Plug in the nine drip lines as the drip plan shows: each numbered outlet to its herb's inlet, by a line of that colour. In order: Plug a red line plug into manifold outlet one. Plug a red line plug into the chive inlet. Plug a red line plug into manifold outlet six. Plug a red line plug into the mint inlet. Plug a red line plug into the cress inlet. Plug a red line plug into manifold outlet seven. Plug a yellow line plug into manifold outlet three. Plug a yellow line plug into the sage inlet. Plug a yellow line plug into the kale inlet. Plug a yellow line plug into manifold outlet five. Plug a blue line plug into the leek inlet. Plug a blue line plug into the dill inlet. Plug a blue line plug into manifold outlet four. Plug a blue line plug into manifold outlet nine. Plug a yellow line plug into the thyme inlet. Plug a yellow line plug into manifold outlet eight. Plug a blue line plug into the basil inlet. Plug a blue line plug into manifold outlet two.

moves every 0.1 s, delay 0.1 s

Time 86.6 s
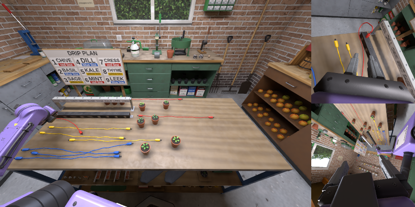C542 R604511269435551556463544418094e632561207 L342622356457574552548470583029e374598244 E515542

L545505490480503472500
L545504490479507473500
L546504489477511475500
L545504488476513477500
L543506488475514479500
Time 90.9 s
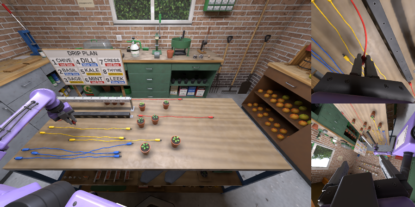C542 R604511269435551556463544418094e632561207 L373626352499599517573489568013e371585260 E515542

L476474537529511519500e502519486
L476475538530511519500e503521488
L476476539530511519500
L476476540530512519500
L476476540530512520500
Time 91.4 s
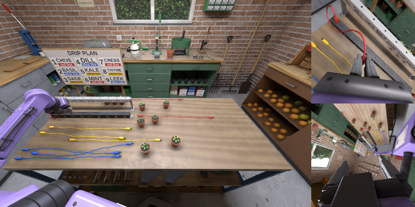C542 R604511269435551556463544418094e632561207 L363615367480581556586486550013e372592255 E515542

L476475539530511520500
L477476539530511519500
L478485542529511518500
L480497546527510517500e503506512
L483511549522508514500e502499524
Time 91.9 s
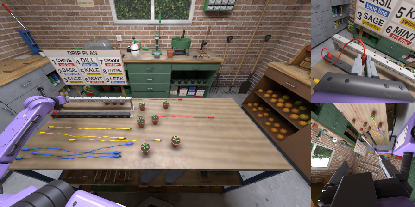C542 R604511269435551556463544418094e632561207 L353607384475545586595494531013e373597254 E515542

L487520549516506510500e502491534
L490519541509504506500e502486534
L492512531
L494505518
hold
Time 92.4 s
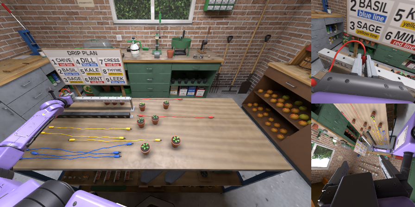C542 R604511269435551556463544418094e632561206 L349613401477526594597500524013e374593266 E515542

hold
hold
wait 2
L500501500
L500502500
L500504500
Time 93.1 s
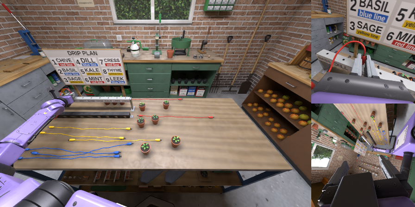C542 R604511269435551556463544418094e632561207 L348613403477526594597500524013e374591268 E515542

L499506500
L500507500
L500508500
hold
hold
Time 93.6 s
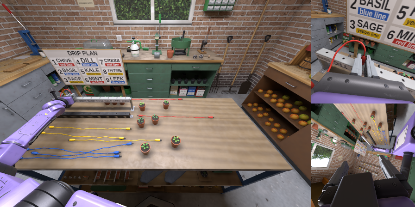C542 R604511269435551556463544418094e632561207 L348615403477526594597500524013e374593269 E515542

hold
hold
L500509500
L500514500498500500500
L500516500497500499500
L499517500496500499500
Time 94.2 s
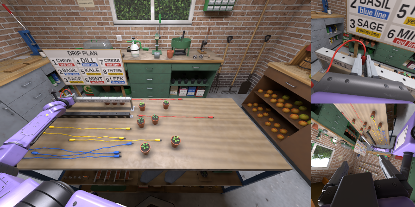C542 R604511269435551556463544418094e632561207 L348616403477525594597500524013e374594269 E515542

L499517501
L499514501
L500506500498500499500
L499501500499500500500
L500499500500500500500
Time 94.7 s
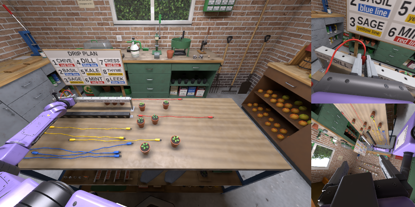C542 R604512269435550556463544418094e631561207 L348617403477526594597500524013e374594270 E515542

hold
hold
hold
L500499500500500500516
hold
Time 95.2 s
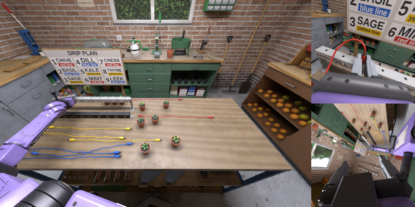C542 R604511269435551556463544418094e632561207 L348617403477526594597500524013e375594268 E515542

hold
hold
L500500498
L503499490
L506496479
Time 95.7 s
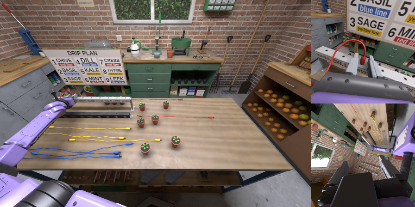C542 R604511269435551556463544418094e632561207 L348617402477526594597500524029e375594268 E515542

L509487465
L510478455e499518453
L509470449e500514449
L507467447e503512449
L504470449e504508452
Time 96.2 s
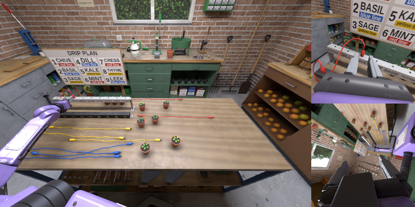C542 R604511269435551556463544418094e632561207 L352610387477526594597500524029e374600254 E515542

L502476453e506506456
L501484462e506504465
L500489472
L500494484
hold
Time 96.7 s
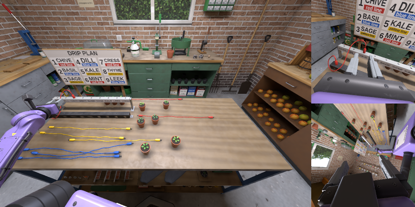C542 R604511269435551556463544418094e632561207 L352601369477526594597500524029e376602236 E515542

hold
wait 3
L501500500
L505498502501501497500
L513495507503503493500
L523490513505506488500
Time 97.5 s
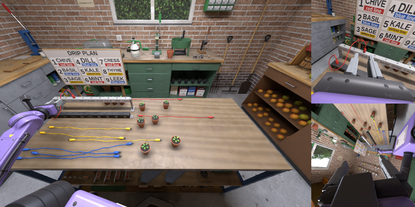C542 R604511269435551556463544418094e632561207 L353601369477526594597500524029e376602235 E515542

L535486518507509483500
L546481522509511477500
L557475525510513470500e493488517
L566469526511515463500e492485521
L574464526510517457500e492482524
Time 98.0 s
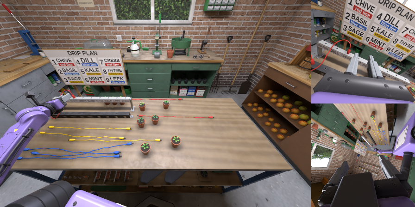C542 R604511269435551556463544418094e632561207 L368595376495520598595472510029e375600240 E515542

L579460525508518451500e493482528
L583456522506519446500e494481532
L584454519503520441500e495478534
L583454517499520436500e496476535
L578455515494519432500
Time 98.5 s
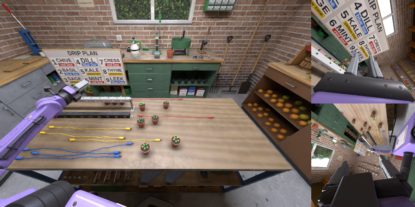C542 R604511269435551556463544418094e632561207 L400579386527500596554417485029e372592252 E515542

L573460515488518429500
L567468516482516427500
L561479518477513427500
L556493520471510427500
L550509522466505429500
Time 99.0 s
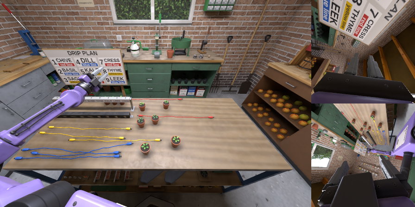C542 R604511269435551556463544418094e632561207 L430563393539479590454411500029e372580268 E515542

L539524528462499432500
L525537535460490436500
L513547538459482441500
L507555534459475446500e534466545
L508562525460471451500e538467543
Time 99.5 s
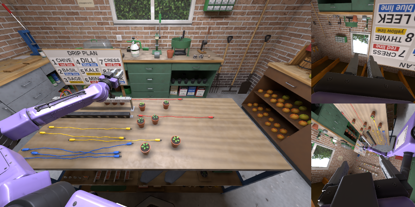C542 R604511269435551556463544418094e632561207 L445572406521498598402496521029e380568287 E515542

L511564512461468456500e541470540
L516565498462466461500e543473536
L520564485463465466500e545477533
L525559474465464471500e545480529
L528553465467465476500e544485526
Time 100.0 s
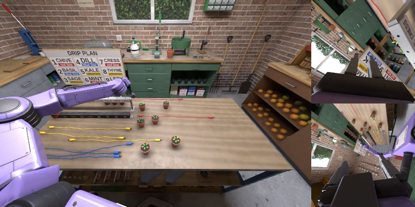C542 R604511269435551556463544418094e632561207 L450598410492548588423553464029e397556303 E515542

L531547459469466480500e543487522
L532540455471469484500e540489518
L532532454474472487500e538490515
L530526456477475490500e533493512
L527520459480478493500e529495509
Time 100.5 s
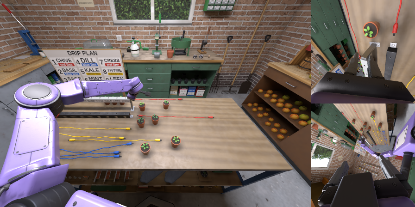C542 R604511269435551556463544418094e632561207 L462617394478583551468543415029e414551312 E515542

L523515465483482495500e524497507
L519510471487486497500e519497505
L514506479491490498500e513498503
L508503487494494498500e508499502
L504502494497497499500
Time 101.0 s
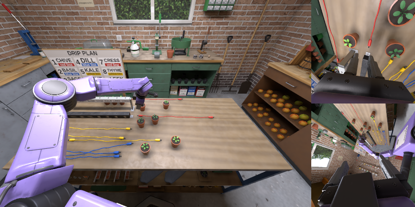C542 R604511269435551556463544418094e632561207 L472624380475594524494523403029e424549315 E515542

hold
hold
hold
L500508500
L500516500
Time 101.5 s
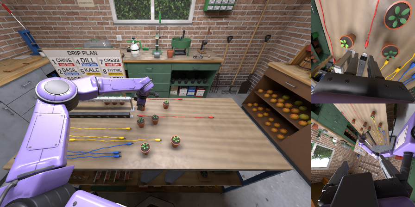C542 R604511269435551556463544418094e632561207 L473624379475594521497521402029e425549315 E515542

L499526500
L499530500
L500527500
L500521500
L500512500
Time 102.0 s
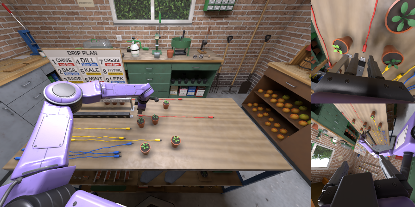C542 R604511269435551556463544418094e632561207 L473634379475594521497521402029e425553317 E515542

hold
hold
hold
L500510501
L501520503
L501528505
